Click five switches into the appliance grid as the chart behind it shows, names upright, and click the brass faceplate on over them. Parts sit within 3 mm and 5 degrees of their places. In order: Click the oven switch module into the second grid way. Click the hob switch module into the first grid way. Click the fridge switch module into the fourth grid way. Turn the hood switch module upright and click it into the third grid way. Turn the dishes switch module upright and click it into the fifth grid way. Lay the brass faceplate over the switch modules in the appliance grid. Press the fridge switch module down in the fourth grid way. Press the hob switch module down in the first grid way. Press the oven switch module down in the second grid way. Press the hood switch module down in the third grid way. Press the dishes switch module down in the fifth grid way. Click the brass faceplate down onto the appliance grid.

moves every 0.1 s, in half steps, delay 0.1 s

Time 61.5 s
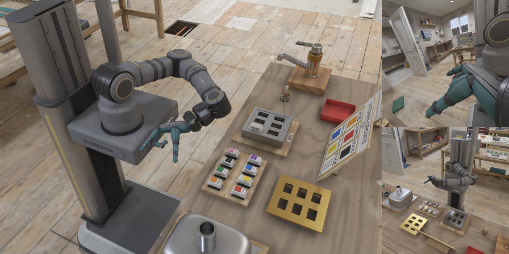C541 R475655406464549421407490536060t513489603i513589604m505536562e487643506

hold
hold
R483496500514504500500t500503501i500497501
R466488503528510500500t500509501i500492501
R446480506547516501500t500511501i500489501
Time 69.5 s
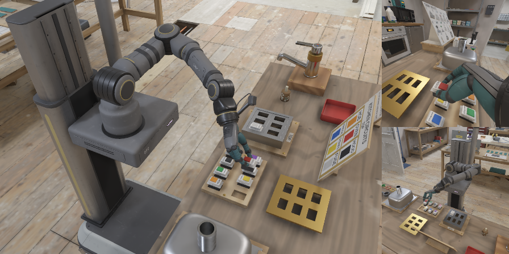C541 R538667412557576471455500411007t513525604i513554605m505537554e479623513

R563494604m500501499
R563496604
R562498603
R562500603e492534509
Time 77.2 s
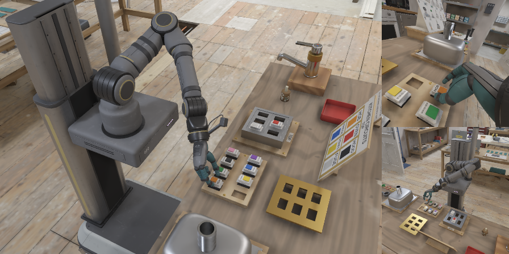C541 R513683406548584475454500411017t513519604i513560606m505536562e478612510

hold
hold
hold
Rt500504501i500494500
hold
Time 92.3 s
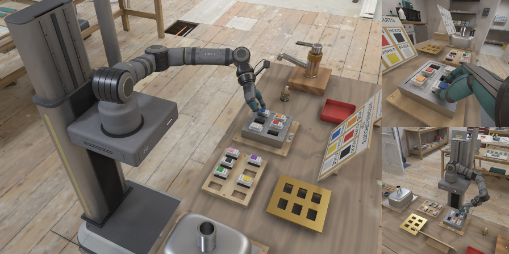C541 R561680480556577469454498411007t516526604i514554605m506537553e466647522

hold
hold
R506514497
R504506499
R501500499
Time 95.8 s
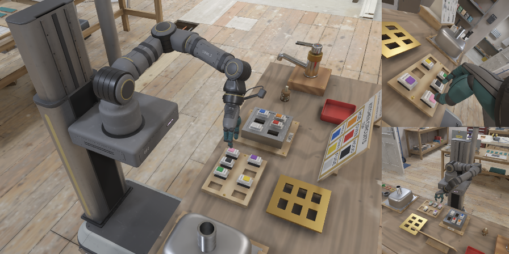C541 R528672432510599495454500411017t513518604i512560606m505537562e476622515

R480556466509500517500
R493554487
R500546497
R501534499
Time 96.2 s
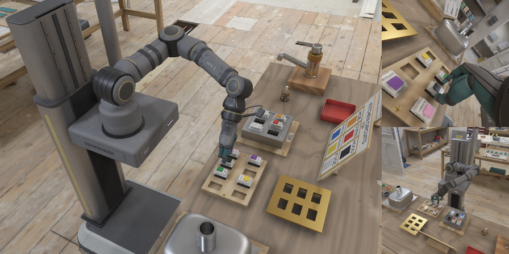C541 R524682426500600500454500411017t513518604i512560606m505537562e483624510

hold
hold
R499500499
hold
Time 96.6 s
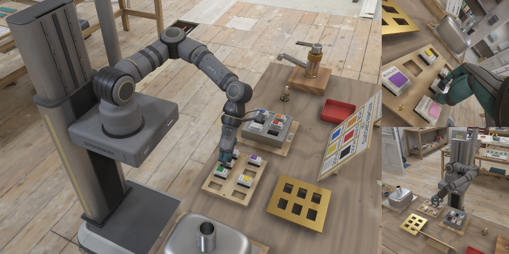C541 R524685426500600500454500411017t513518604i512560606m505537562e483625510

hold
R499498499t500504501i500492500
hold
Ri501492499
Rt500505500i501492499
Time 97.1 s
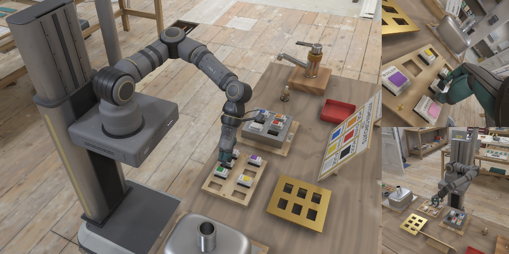C541 R524685427500600500454500411013t513520605i512555606m505537562e483625510

Rt500502499i501496499
Rt500508498i501491498m500500499
Rt501514496i502485495m500500497
R500494500t501518495i503482493
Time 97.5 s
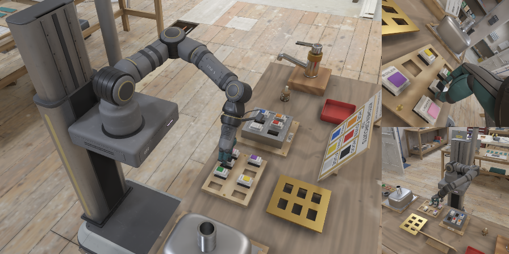C541 R524685427500600500454500411010t513522605i513553606m505537562e483625510

R500472500500494500500m500500497
R500444500500484500500i503482493m500500497
R501422499500466500500e472460514
R503418500500448500500m500500497
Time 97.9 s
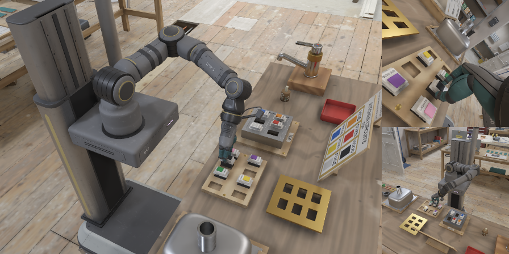C541 R524681427500600500457500410009t513522605i513551606m505537558e482623510

R511432506500434500500
R520452514500430500500
R531472520500430500500t502518495m500500498
R536486524500430500500
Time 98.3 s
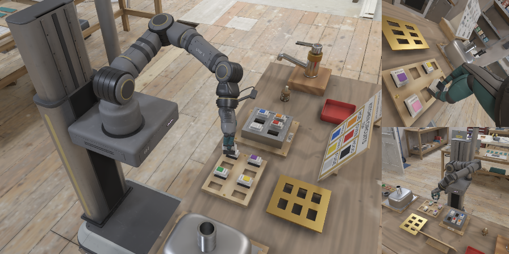C541 R526669428500600500491500400009t513522605i513551606m506537556e474613513

R538492524500430500500
R538494527500428500500m500501498
R540494525500430500500
R541494527500430500500
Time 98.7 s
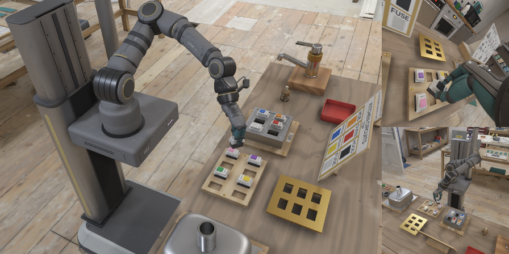C541 R532667432500600500533500406009t513522605i513551606m506537554e468602511

R540496525500430500500
R540496525500428500500
R538496524500428500500
R538496524501430499500
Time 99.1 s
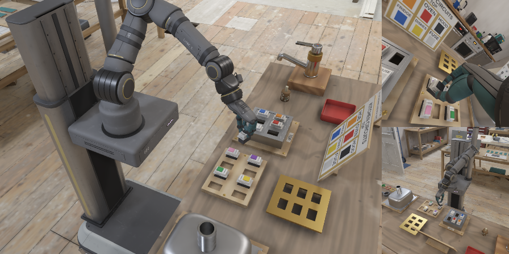C541 R539666437499600500570500428010t513522605i513551606m506538553e463587499

R538498524501430499500
R538498527501430499500e498466391
R540496525500428500500e508484409
R538496527500428500500e518496433
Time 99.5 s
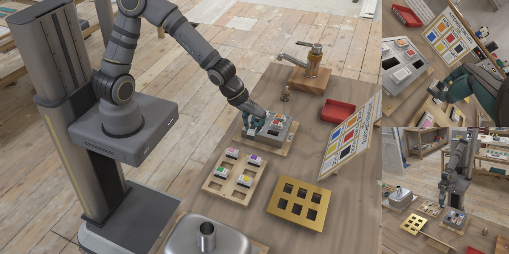C541 R545666441499600500591500459009t513522605i513551606m506538553e462577478

R538496524501428499500e529506450
R538500527501428499500
R538502527501428499500
R537504525501428501500
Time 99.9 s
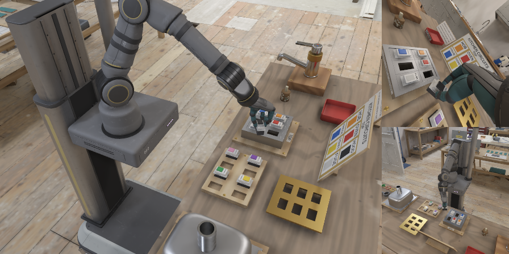C541 R553665447500600499600500506009t513523605i513551606m506538553e466577469

R536504524501428501500
R536504524500428500500
R537504525501430499500
R536506524501430499500
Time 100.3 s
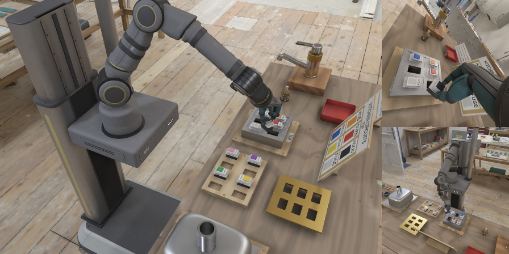C541 R560666451500600499588501548009t513523605i513551606m506538553e475583465

R527514518503430500500
R517522511500432500500
R507532504500446500500
R503536500500464500500e534540488
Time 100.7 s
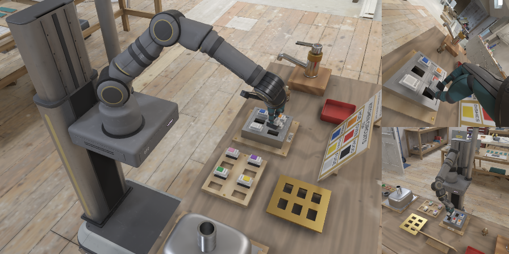C541 R565668455500600500560500580009t513523605i513551606m506538553e486592461

R499528499503482500500e521526496
hold
hold
R499500499500500500500
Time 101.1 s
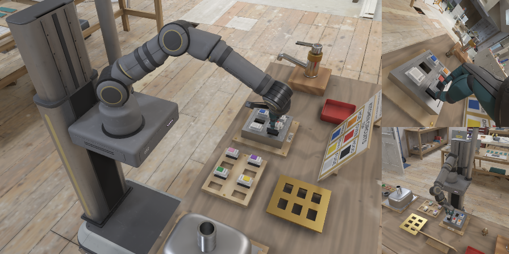C541 R565673455500600501545500589009t513523605i513551606m506538553e490597460

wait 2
R501498499
R504500499500502500500
R506502497
R503504497500502500500
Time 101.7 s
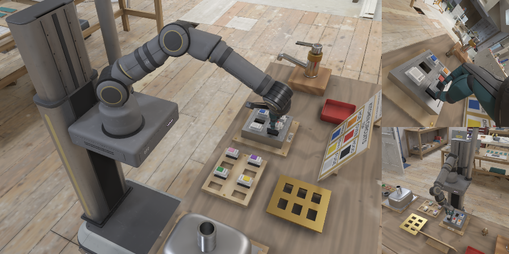C541 R566674455500600500546500589009t513523605i513551606m506538553e490597460

R503508497500502500500
R500510497t503518494i503483494
R500514497
R499514499
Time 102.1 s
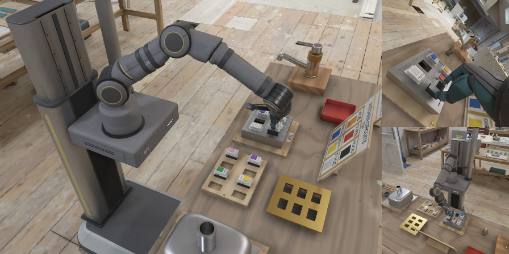C541 R566675455500600500547500588009t513523605i513552606m506538553e491598460

hold
hold
hold
R499510499t502520493i504478491
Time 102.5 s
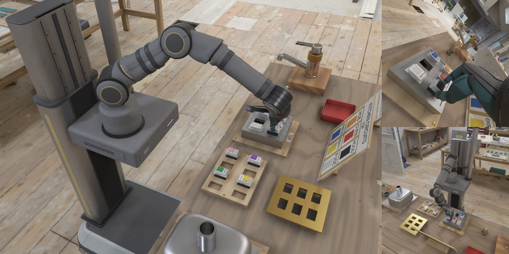C541 R566677455500600500547500588009t514523604i513552606m506538553e491599459

R499520499t503530487i506469484
R499526499t504533484i507467481
R499532499i507466481
R501530499
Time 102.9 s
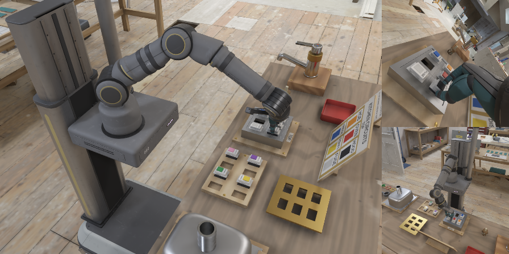C541 R566679455500600500546500589008t513524604i513552606m506538553e492599459

R499534499
R499534499
hold
hold
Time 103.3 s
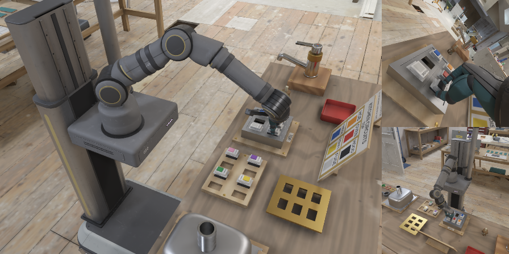C541 R566681455501600501547499588008t513524604i513551606m506538553e492600459

hold
R499516499
R499508499
R499500499
R499494499
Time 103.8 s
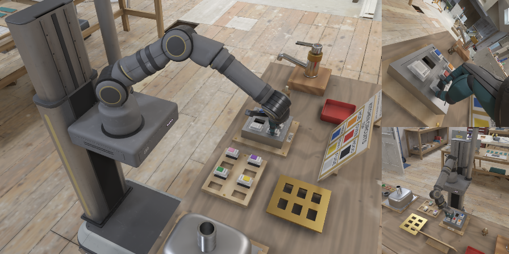C541 R566681455501600501547499588008t513524604i513551605m506538553e492600459

R499492499
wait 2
Rt502526490i505473487
Rt501509498i502490497
Rt500499500i500501500
